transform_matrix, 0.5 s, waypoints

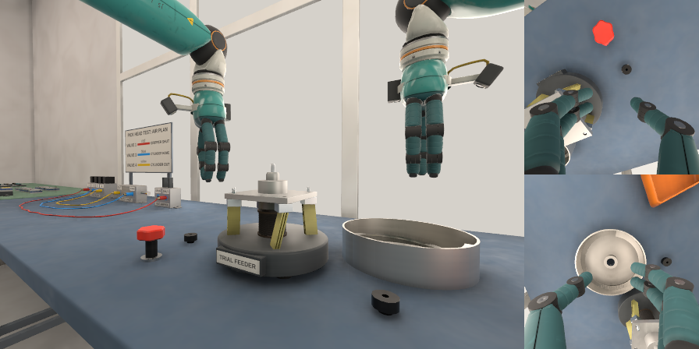R 561 -194 151, 0 -1 -100, -89 46 -1, 54, tips 0 -36 145, 12 35 146, -12 35 146. L 619 154 140, 1 -1 -100, 84 54 0, 53, tips 0 35 145, 12 -34 146, -12 -34 146. Base. Camera 187 9 145, 99 10 -2, 10 -99 0
right matrix: -0.459 -0.888 0.005 0.561 -0.888 0.459 -0.011 -0.194 0.007 -0.009 -1.000 0.151; gripper: 0.054; thumb: 0.000 -0.036 0.145; index: 0.012 0.035 0.146; middle: -0.012 0.035 0.146
left matrix: -0.544 0.839 0.005 0.619 0.839 0.544 -0.007 0.154 -0.009 0.001 -1.000 0.140; gripper: 0.053; thumb: 0.000 0.035 0.145; index: 0.012 -0.034 0.146; middle: -0.012 -0.034 0.146
base: 0.000 0.000 0.000

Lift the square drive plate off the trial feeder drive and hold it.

right matrix: -0.459 -0.888 0.005 0.561 -0.888 0.459 -0.010 -0.194 0.007 -0.009 -1.000 0.151; thumb: 0.000 -0.035 0.145; middle: -0.012 0.034 0.146
left matrix: -0.537 0.843 -0.002 0.574 0.843 0.537 -0.006 0.047 -0.004 -0.005 -1.000 0.182; gripper: 0.054; index: 0.012 -0.035 0.146; middle: -0.012 -0.035 0.146
